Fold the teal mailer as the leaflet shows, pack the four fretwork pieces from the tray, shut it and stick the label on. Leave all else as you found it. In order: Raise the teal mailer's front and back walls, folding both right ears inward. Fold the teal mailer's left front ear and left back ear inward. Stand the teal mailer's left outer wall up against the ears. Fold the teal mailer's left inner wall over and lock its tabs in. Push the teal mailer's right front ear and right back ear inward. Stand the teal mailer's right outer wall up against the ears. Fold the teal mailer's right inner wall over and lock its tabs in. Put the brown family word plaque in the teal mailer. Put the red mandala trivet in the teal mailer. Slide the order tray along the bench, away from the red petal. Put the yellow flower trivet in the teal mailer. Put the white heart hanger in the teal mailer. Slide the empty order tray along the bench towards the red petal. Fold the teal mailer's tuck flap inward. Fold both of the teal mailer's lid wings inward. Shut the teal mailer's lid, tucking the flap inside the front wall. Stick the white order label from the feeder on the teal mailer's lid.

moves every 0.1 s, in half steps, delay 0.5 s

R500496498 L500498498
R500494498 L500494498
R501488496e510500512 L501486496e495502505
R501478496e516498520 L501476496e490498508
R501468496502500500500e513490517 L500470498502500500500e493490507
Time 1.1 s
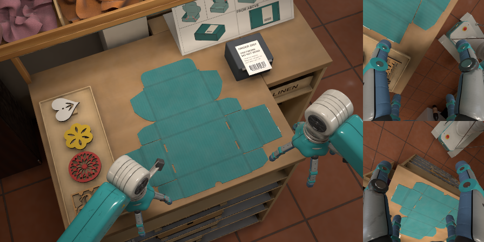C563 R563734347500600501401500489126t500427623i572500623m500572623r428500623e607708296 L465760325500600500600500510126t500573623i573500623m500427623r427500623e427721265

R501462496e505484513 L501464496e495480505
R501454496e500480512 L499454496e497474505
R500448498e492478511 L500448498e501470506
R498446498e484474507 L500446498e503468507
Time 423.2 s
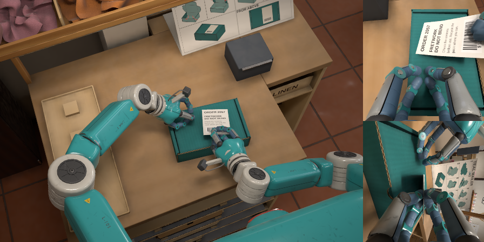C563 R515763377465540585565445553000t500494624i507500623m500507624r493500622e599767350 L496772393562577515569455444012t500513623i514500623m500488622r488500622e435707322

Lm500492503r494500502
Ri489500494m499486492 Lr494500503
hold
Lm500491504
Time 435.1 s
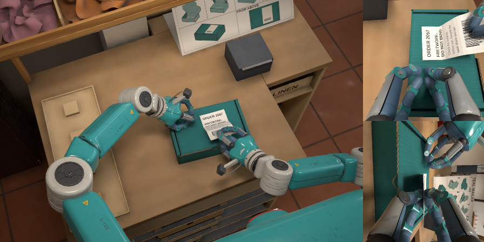C563 R519765376445540573550446567001t500493623i508500623m500508623r493500624e615768352 L496772392563576516570454445010t500513623i514500623m500490621r489500622e434709321

R497494503500502500500 L501496496m500490504r492500503
R494490506500504500500 L503484499m500490504r492500503
R493490508e489492509 L516476503r493500503
R495492509 L535472510m500497501r501500500
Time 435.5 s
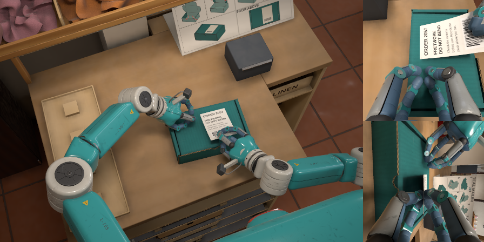C563 R519765376445540573550446567000t500494623i507500623m500507622r493500623e615768352 L496772392563576516570454445010t500513623i514500623m500490621r489500622e434709321

R497496508 L555480513m500504499r504500499e534482524
R499502502 L567492515m500505498r505500498
R501506498 L562502515m500505498
R501508496t500509494i490500494 L551510511
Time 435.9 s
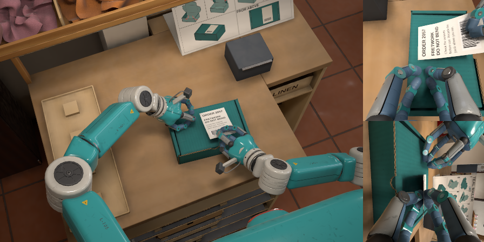C563 R518764377446540574551446566000t500494623i507500623m500507623r493500623e613767352 L498769392562577516570454445019t500513623i514500623m500481625r482500625e434707322

R501504496 L528516505
L508520501
R501498498 L501520498
L501516498
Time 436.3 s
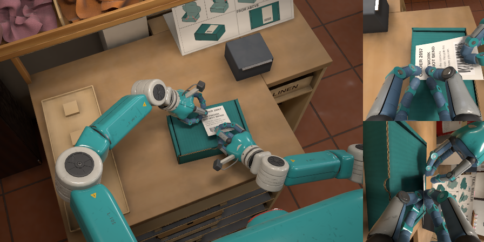C563 R517764379446540574551446566000t500494623i507500623m500507623r493500623e613767353 L509767395562577515570454445016t500514623i514500623m500484624r485500624e443705327

Rt500510494r512500493 L501518498
L501520498m500496502r497500502
Ri489500494m500489493r513500492 L501518496m500494503r495500503
Rt500512493i487500493m500487492r515500491 Lm500492504r493500503
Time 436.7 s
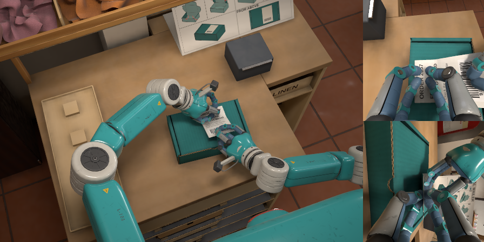C563 R518766378446540574551446566000t500494623i507500623m500507623r493500623e614767352 L514771397563576516570454445013t500514623i514500623m500487623r487500623e446708329

Rt500513492i486500492m500486491r516500490 Lm500491505r491500504
Rt500512493i487500493m500488493r515500491 Lm500490505r490500504
Rt500499500i503500500m500503500r501500500 Lm500489506r489500505
Rt500499500r500500501 Lm500487506r488500505
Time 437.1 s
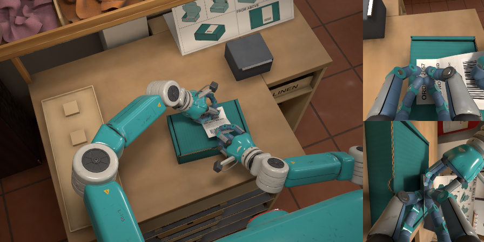C563 R518766378446540574551446566000t500494623i507500623m500507623r493500623e614767352 L514772397563576516570454445008t500513623i514500623m500492620r492500621e446709329

Ri503500500m500503500r501500500 Lm500486506r487500505
Rt500501500i503500500m500503500 Lm500485506r486500506
Ri503500500m500503500r501500499 Lm500484507r485500506
Ri503500500m500503500r501500499 Lm500482507r484500506
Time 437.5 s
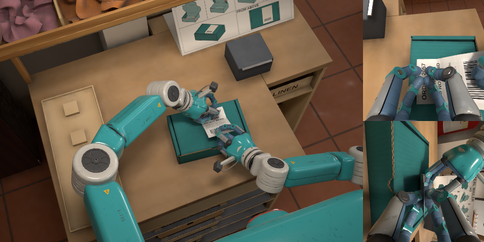C563 R518766378446540574551446566000t500494623i507500623m500507623r493500623e614767352 L514772397563576516570454445008t500513623i514500623m500492620r491500621e446709329

Ri503500500m500503500 Lm500481507r483500506
Ri503500500m500503500 Lm500480507r482500507
Ri503500500m500503500 Lm500479507r481500507
Ri503500500m500503500 Lm500478507r480500507
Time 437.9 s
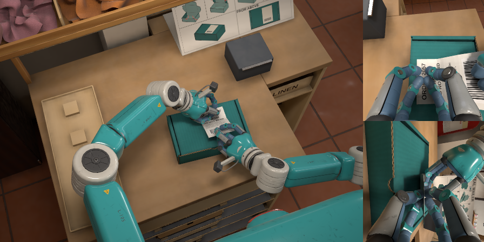C563 R518766378446540574551446566005t500493623i511500623m500511623r492500624e614767352 L514772397563576517570454445008t500513623i514500623m500492621r491500621e446709329

Ri503500500m500503500 Lm500477508r479500507
Ri503500499m500503499 Lm500477508r478500507
Ri503500499m500503499 Lm500476508r478500507
Ri503500499m500503499 Lm500475507r478500507
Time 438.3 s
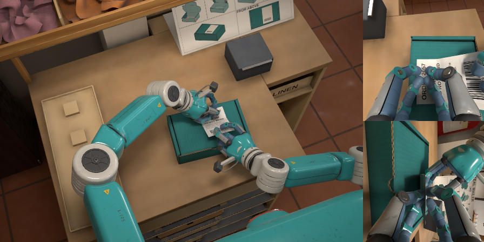C563 R518766378446540574551446566008t500493623i514500623m500514622r492500623e614767352 L514772397563576517570454445009t500513623i514500623m500491621r491500621e446709329

Ri504500500m500504500 Lr478500507
R499498502i505500501m500505501 Lm500475507r477500506
Ri505500501m500505501 Lm500474507r477500506
Ri505500501m500505501 Lr477500506
Ri505500500m500505500 Lm500474506r477500506
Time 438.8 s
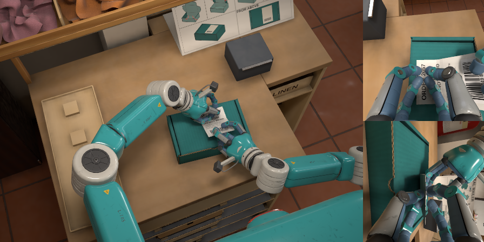C563 R518766378446540574551446566012t500493623i519500622m500519621r492500623e614767352 L514772397563576517570454445010t500513623i514500623m500489622r489500622e446708329

R499500502i505500500m500505500 Lm500473506r477500506
Ri505500500m500505500 Lr477500506
R500500500i506500501m500506501 Lr477500506
R502502494i505500501m500505501 Lm500473506r477500506
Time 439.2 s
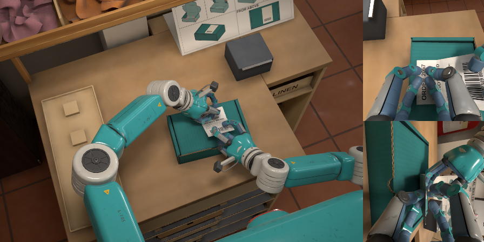C563 R518765378446540574551446566018t500493623i524500623m500524622r492500623e614767352 L514771397563576517570454445012t500513623i514500623m500488623r488500623e446708329

R504502489
R504502482
R505500480 Lr477500506
R505496479
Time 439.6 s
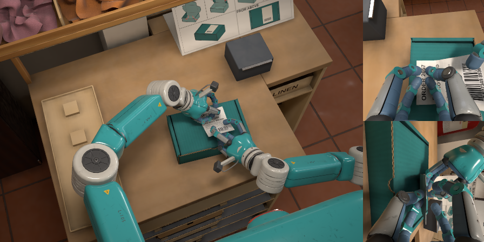C563 R518766378446540574551446566023t500493623i530500623m500530622r492500623e614767352 L514771397563576517570454445013t500513623i514500623m500487623r487500623e446708329

R503494478
R502494477 Lm500475506
R502494475e501502498
R505492472 Lm500476506r480500505
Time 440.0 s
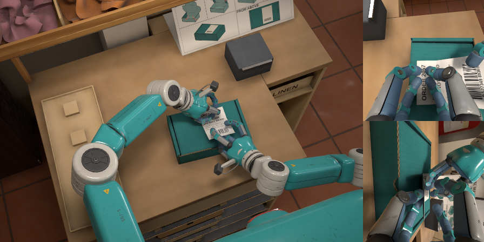C563 R518767376447540575552445566028t500492624i533500623m500533623r491500624e614768351 L514771397563576516570454445013t500513623i514500623m500487623r486500623e446708329

R505490472
R506492470 Lm500477505r482500504
R505494479 Lm500479505r484500504
Lr485500504
